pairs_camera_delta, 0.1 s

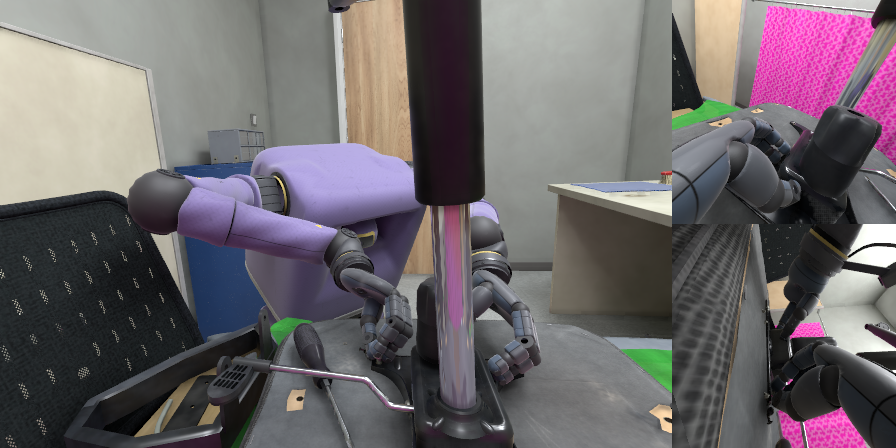R 51 158 442, -21 77 -60, 69 -32 -65, 0, tips 17 36 105, 26 51 107, 7 51 107. L 156 146 393, -64 69 -34, -58 -14 80, 35, tips 16 -22 105, 26 -73 106, 7 -73 106. Camera 1001, -6 -98 -21

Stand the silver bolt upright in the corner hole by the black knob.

R: position x=+1 y=+0 z=+2 rotation rx=+0.1 ry=+0.0 rz=-0.1 thumb thumb_x=+0 thumb_y=+0 thumb_z=+0 index index_x=+0 index_y=-1 index_z=-1 middle middle_x=+0 middle_y=-1 middle_z=+0 | L: position x=-2 y=+2 z=+0 rotation rx=+0.2 ry=+0.1 rz=+0.2 grip=-14 thumb thumb_x=+2 thumb_y=-6 thumb_z=-1 index index_x=+0 index_y=+3 index_z=+0 middle middle_x=+0 middle_y=+1 middle_z=+0
